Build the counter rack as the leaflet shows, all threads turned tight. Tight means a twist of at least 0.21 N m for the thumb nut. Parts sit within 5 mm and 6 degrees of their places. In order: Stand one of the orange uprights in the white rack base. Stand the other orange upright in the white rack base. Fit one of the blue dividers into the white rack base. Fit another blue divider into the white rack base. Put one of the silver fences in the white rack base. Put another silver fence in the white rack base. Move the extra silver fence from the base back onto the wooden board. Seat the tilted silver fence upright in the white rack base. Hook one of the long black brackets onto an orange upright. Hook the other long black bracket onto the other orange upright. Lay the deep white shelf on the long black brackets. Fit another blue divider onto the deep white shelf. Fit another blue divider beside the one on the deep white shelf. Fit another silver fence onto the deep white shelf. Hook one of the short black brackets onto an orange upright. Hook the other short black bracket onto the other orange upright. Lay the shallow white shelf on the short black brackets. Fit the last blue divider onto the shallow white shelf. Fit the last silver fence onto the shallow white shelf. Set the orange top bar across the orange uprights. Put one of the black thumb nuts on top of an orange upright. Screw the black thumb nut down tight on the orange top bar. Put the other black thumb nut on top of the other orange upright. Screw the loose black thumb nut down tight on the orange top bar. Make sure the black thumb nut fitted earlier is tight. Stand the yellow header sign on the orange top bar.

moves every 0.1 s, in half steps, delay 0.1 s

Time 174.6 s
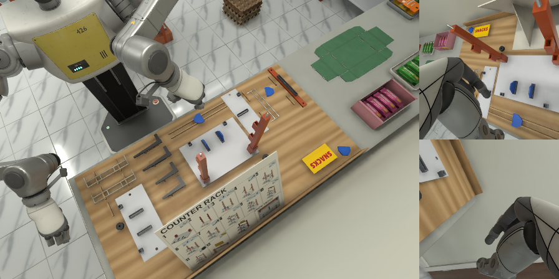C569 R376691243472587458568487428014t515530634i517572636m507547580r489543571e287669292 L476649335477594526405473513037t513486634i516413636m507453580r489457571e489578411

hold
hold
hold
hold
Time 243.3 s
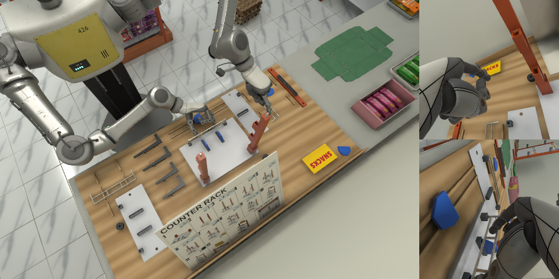C569 R488714346537574443587495549049t511506634i516596635m507547580r489543571e378680309 L537684358508599493420510559000t527415602i531382631m506456570r489459563e510616465

hold
Lt499503505m500501501
Lt495519519i498502501m500504513r500500501
Lt489551533i496505503m500484548r500499503
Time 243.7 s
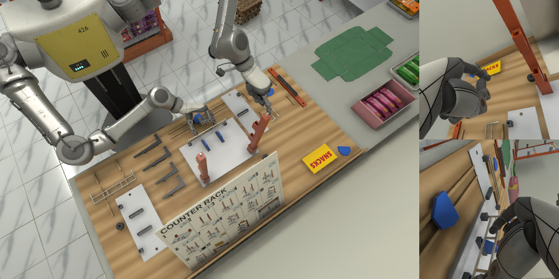C569 R488714346537574443587495549049t511506634i516596635m507547580r489543571e378680309 L537684358508599493420510559000t527415603i531382631m506457570r489459563e510616465

Lt485578528i495506504m501453562r500498506
Lt487570514i496507504m501431549r500498506
Lt492549499i498502501m501445518r500498505
Lt497524496m501470502
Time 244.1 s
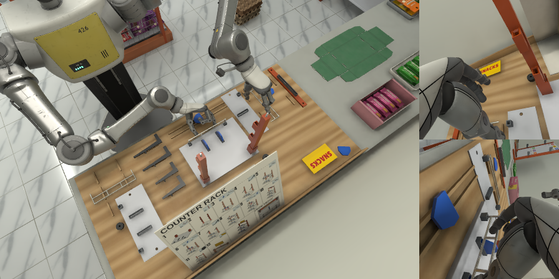C569 R488714346537574443587495549049t511506634i516596635m507547580r489543571e378680309 L537684358508599493420510559082t511494637i526388635m506405636r489457569e510616465

hold
hold
hold
hold
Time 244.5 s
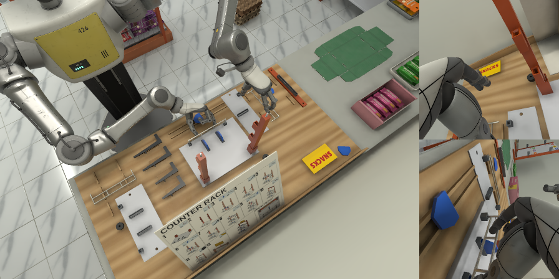C569 R488714346537574443587495549049t511506634i516596635m507547580r489543571e378680309 L537684358508599493420510559104t509510633i525390636m507387636r489456571e510616465

R486478513502502500500e503486494 L488476499500502500500t501495501i500501500m500503500
R472458519504504498500 L475458493500504500500t501491501i500504500m500507500
R452448499510512497500 L444466481502510500500t502489501i500507500m500510500
R435448466514518498500 L413492468502514500500t502490500i501505499m500511500e506490468
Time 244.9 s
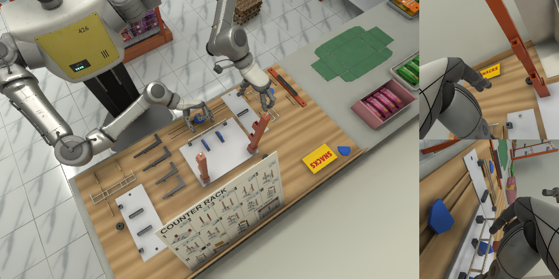C569 R485708348536575444588493547049t511506634i516596635m507547580r489543571e378678308 L534678357507599492421511561093t510503634i525396637m507392636r489456571e510614465

R426456441519520496500 L398514460504516502500t502491500m500511500
R426462427519522496500 L396522460504518502500t502491500i500504499m500511500
R426468421519524496500 L396528462504518502500t502490500i500507500m500511500
R428470421518524498500e420496459 L397530464502518502500t501497500i500510500m500505500
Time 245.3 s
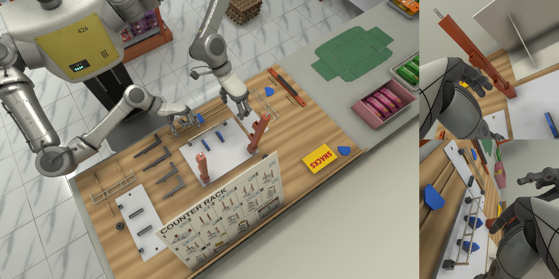C569 R470700336530581450594485532049t511506634i516596635m507547580r489543571e365679300 L513682349506600494429508570072t512491634i526401636m507406636r489456571e511614457

R429472417518522498500e418492462 L397532464502518502500t500497500i500510500m500505500
R429474415519522496500e413494466 L396532462502518502500i500498500
R429474415519522496500 L396532462502518502500t501486499i499501500m500508499r500500498e505514418
R429474417519524496500 L396532462502518502500t500499500i500502500m500501500r500501500e502514414
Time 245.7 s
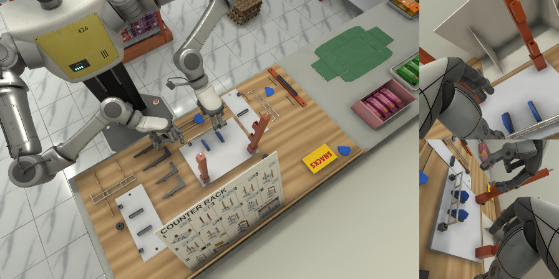C569 R457695321526586456596479516049t511506634i516596635m507547580r489543571e348678292 L494688342504600495438507578061t512488634i526410636m507412636r489456571e514617443

R429474417519524496500 L398532462502518502500t500501500i500502500m500499500r500500501
R429476419519522496500 L398534462504516502500i500503499m500497500r500500501
R429474419519522496500 L400536462502512502500
R429474419519522496500 L399538464e478532391
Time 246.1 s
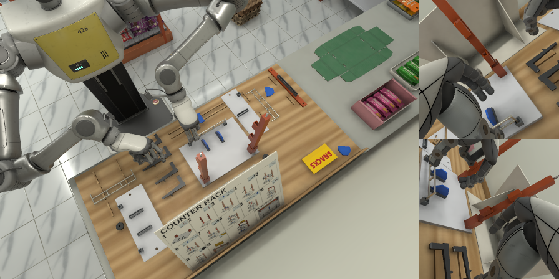C569 R440689301522592466597475495049t511506634i516596635m507547580r489543571e329676288 L470696332502600497449504586057t513486634i525412635m507413635r489457571e513621424

R427476419518522498500 L403540465
R424476421518522498500 L411542468
R424478423519522496500 L428546476500500500500
R426476423519522496500 L451546484
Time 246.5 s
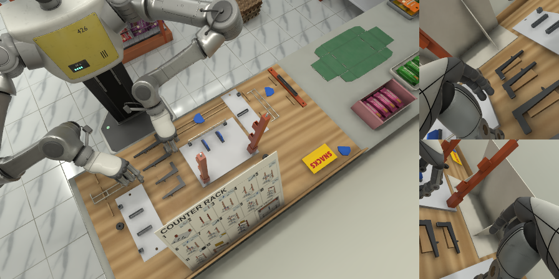C569 R426685287519595475594475478049t511506634i516596635m507547580r489543571e310672287 L452704326502600497450504587057t513486634i525413635m507413635r489457571e508629401

R428478427519522496500 L475542493e484534466
R433480434517520496500 L492534499
R442482443512516497500e449470508 L500518502
R453484454510512499500
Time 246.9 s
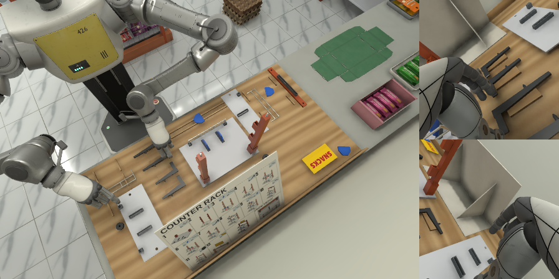C569 R409681270520597486588476459049t511506634i516596635m507547580r489543571e294667289 L446714323502600497450504587057t513486634i525413635m507413635r489457571e504636393

R463488468
R474492479502504500500
R487494488500502500500
hold
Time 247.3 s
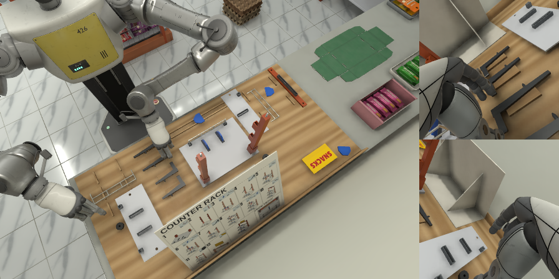C569 R402679263520597489586477454049t511506634i516596635m507547580r489543571e286662290 L446714323502600497450504587057t513486634i525413635m507413635r489457571e504637393

hold
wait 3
R501498506
L502500504
R502498504
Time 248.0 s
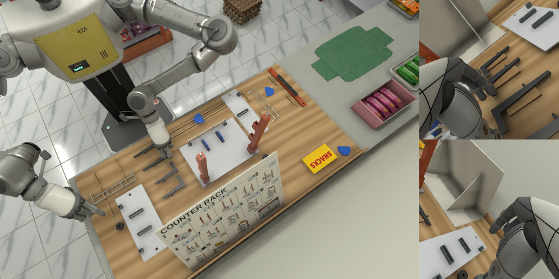C569 R402679263520597489586477454049t511506634i516596635m507547580r489543571e286662290 L446714323502600497450504587057t513486634i525413635m507413635r489457571e504637393

hold
hold
L500512500
L502528498500502500500
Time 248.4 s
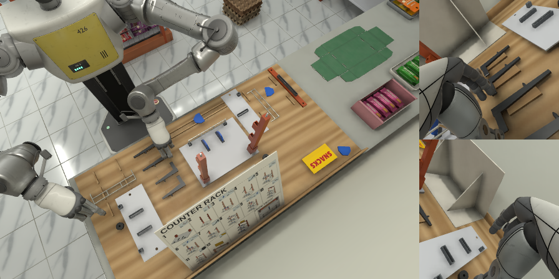C569 R402679263520597489586478454049t511506634i516596635m507547580r489543571e286662290 L446715323502600497450504587057t513486634i525413635m507413635r489457571e504637393

L502536500
L502534500
L502524502498500500500
L502516502
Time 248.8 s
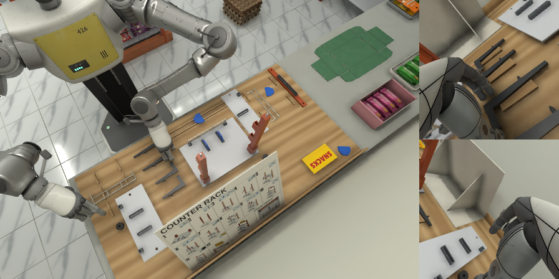C569 R402679263520597489586478454049t511506634i516596635m507547580r489543571e286662290 L446722323502600497451503587057t513486634i525413635m507413635r489457571e504642393

L500508502
Le497496494
hold
hold
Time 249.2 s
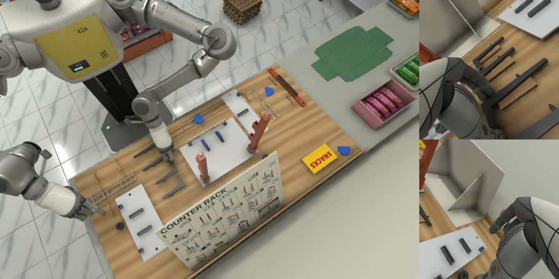C569 R402679263520597489586477454049t511506634i516596635m507547580r489543571e286662290 L446723323502600496451504587057t513486634i525413635m507413635r489457571e504644392

Lt500498500i500502500m500502500
Lt501495500i500505500m500505500
Lm500505500
Lt501495500i500504500m500505500
Lt501495500i500504500m500505500
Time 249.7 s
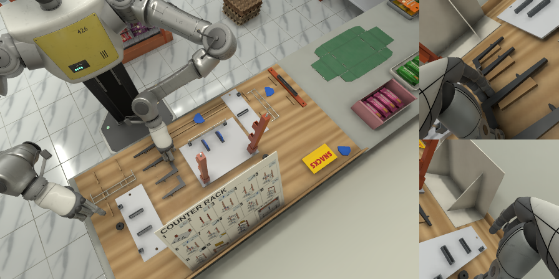C569 R402679263520597489586477454049t511506634i516596635m507547580r489543571e286662290 L446723323502600497451504587054t513486634i525416635m507416635r489457571e504643392

Li500504500m500505500
Lt500499500i500504500m500505500
Li500499500m500501500
Lt501490499i500502500m500503499r500500499
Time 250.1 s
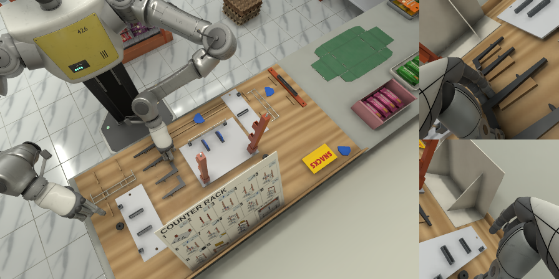C569 R402679263520597489586477454049t511506634i516596635m507547580r489543571e286662290 L446723323502600497451504587049t513486634i525420635m507422636r489457571e504643392

Lt501482498i500506499m500506498r500500497
Lt502476496i499509498m500509497
Lt501478496r500500497
Lt502478496i499510498m499511497r500500497
Lt502478496r500500497
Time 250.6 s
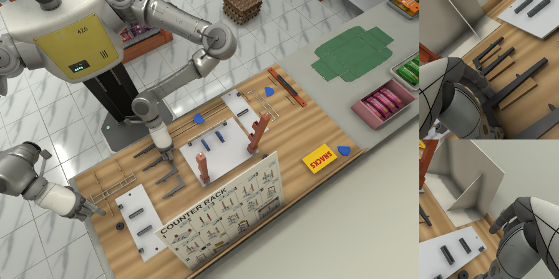C569 R402679263520597489586477454049t511506634i516596635m507547580r489543571e286662290 L446723323502600497451504587046t513483634i525421635m507422635r489456568e504643392

Lt501478497r500500497
R500496502t500501500i500498500 L500498502498500500500t501478496r500499497
R500480504498494498500t501505500i500495500 L500486504494504501500t501478496r500499497
R499464508495488493500t501508500i500492500 L500470504486510502500t501478496r500499497
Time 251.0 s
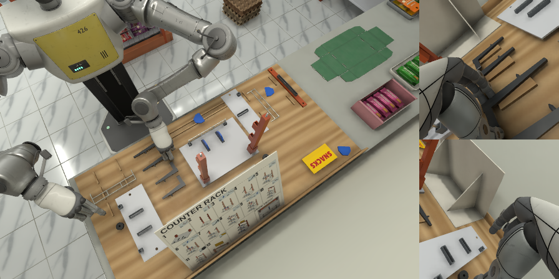C569 R402679263520597489586477454049t511506634i516595635m507547580r489543571e286662290 L446723323502600496451504587045t513483634i525421635m507422635r489456564e504643392

R497458524491482489500t502510500i500490500 L502456502477516503500t501478496
R497464540489476487500t502511500i500489500 L504450500473520503500t501478496r500499498
R498476554490472485500t501509500i500489500 L507450495471522505500t501478496
R497486560488470483500t501508500i500489500 L507452489469522505500t501478496r500498499e524502557
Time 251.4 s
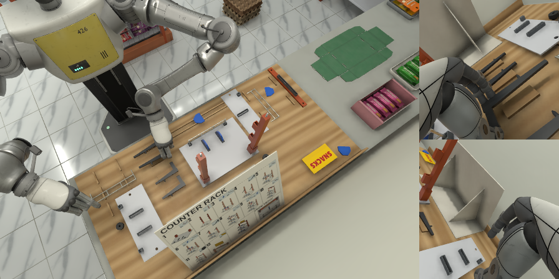C569 R402672267528595487589469467033t513517634i516584635m507547580r489543571e282659292 L447715322499598483460515590045t513483634i525421635m507422635r489455561e508643401

R497496564488468483500t501507500i500495500 L508454483469522507500t501478496e520504555
R497500564488468483500t501507501i500494500 L508454481469524507500t501478496
R499502564490468483500t499500500i501494499 L510456479467524506500t501478496
R501504564490468483500t500511497i502483496m500500498r500500498 L510458479467524506500t501478496
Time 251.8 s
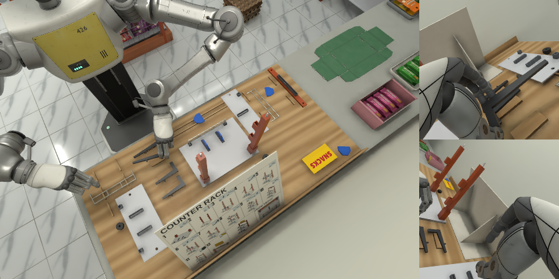C569 R402670280543589486589456490019t515526634i516575636m507547580r489543571e274661296 L448705318491592463475534590045t513483634i525421635m507422635r489453560e513643413

R507504561488468483500t500501500i500499500m499500500r500500501 L513460475467524506500t501478496
R517506558488468483500t500504500i500499500r500500501 L513462473469524507500t501478496
R531506550490468483500t501511498i501494498m500500498r500501498 L511464471469522507500t501478496
R542506539490468483500t500499501i499504501m500500501r500501500 L512464469467522506500t501478496e497570530
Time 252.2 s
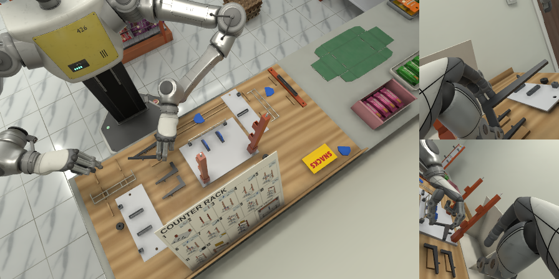C569 R405670293556582489582445515011t515530634i517567635m506547580r489543571e271664299 L449696312479581445489553584045t513483634i525421635m507422635r489453560e515650423

R552506522488470483500m500500501r500500501 L512470467469522507500t500478496e489592525
R558506507488470483500 L514476467473520505500t500478496
R559506495488468483500 L514482469479514504500t500478496
R559506493488468483500 L511488475485510504500t500478496
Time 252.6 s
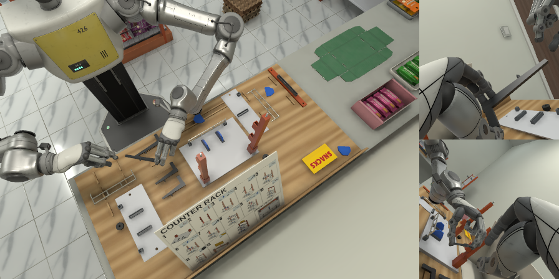C569 R416672298568573497569438537013t515530635i517570635m507547580r489544571e278664294 L451689304467568434499570572045t513483634i525421635m507422635r489453560e513666429

R557508494488468483500 L506492487t500478496
R555512496488470483500 Lt500478496
R550516500488472485500 Lt500478496
R544518503489476487500 Lt500478496
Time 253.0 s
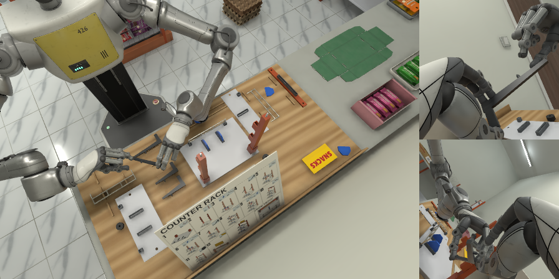C569 R429674296576564508550434557014t515529635i516571636m507548580r489544572e295677292 L453688301463563432501574568045t513483634i525421635m507422635r489453560e510678429

R534518504493484491500 Lt500478496
R526518505496492496500 Lt500478496
R513510506498496498500 Lt500478496
Lt500478496
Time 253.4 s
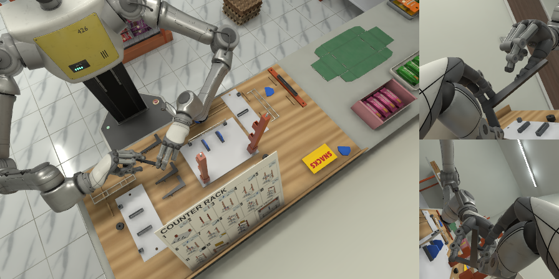C569 R437678297579559515537434565014t515529635i516571636m507548580r489544572e308686293 L453688301463563431501574567045t513483634i525421635m507422635r489453560e510678429

Lt500478496
Lt500478496
Lt500478496
Lt500478496
R498498500 Lt499478496
R496498500 L496498500t499478496
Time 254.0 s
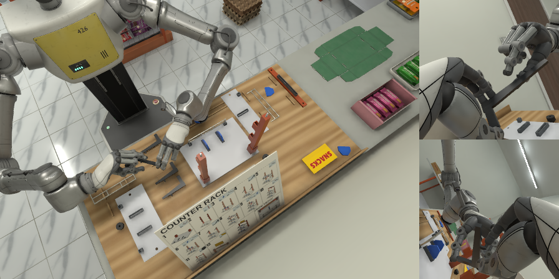C569 R437678297579559515536434566014t515529635i516571636m507548580r489544572e309686293 L453688301463563431501574567045t513483634i525421635m507422635r489453560e510678429

Lt499478496
L498496502t499478496
Lt499478496
Lt499478496
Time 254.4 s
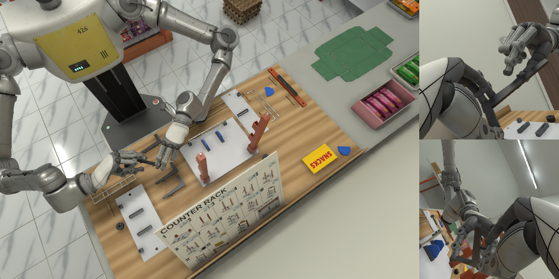C569 R437678297579559515536434566014t515529635i516571636m507548580r489544572e309686293 L453688300463563431501574567045t513483634i525421635m507422635r489453560e510678429

R504500502 Lt499478496
R514508502498496500500 Lt499478496
R522514504498492500500 Lt499478496
R525516507498494500500 Lt499478496
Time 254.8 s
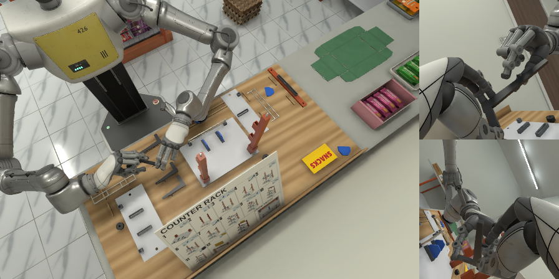C569 R439680297579559516535435567014t515529635i516571636m507548580r489544572e310687293 L452688300463563431501574567045t513483634i525421635m507422635r489453560e510678429

R523514507 Lt499478496
R515512506 Lt499478496
R509506505 Lt499478496
R504502502 Lt499478496
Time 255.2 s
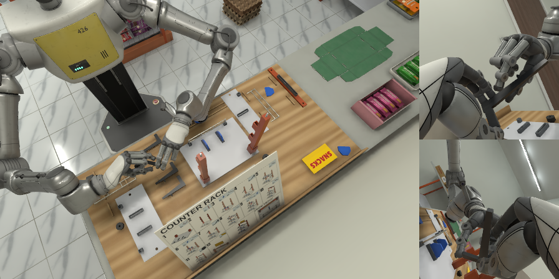C569 R443683298579559517534435568014t515529635i516571636m507548580r489544572e316689293 L453688300463563431501574567045t513483634i525421635m507422635r489453560e510678429

Lt499478496
R498498502 Lt499478496
Lt498478496
Rt501506500i500496500 Lt498478496
Rt501507500i500495500 Lt498478496
Rt501507500i500494500 Lt498478496m500511497
